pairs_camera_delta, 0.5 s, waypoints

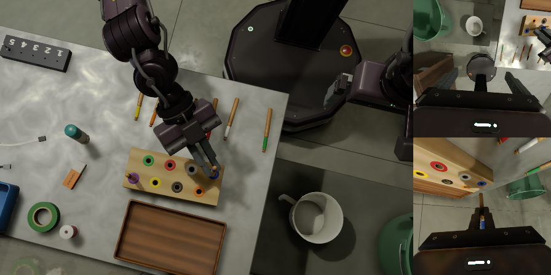R 8 56 809, 45 80 40, 83 -54 13, 9. L 246 -43 644, 1 19 98, -97 -24 5, 110. Camera 913, 0 -19 -98

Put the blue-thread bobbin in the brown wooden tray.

R: position x=-19 y=+28 z=-30 rotation rx=-11.6 ry=-22.4 rz=-18.0 grip=-8 | L: position x=+0 y=+0 z=+0
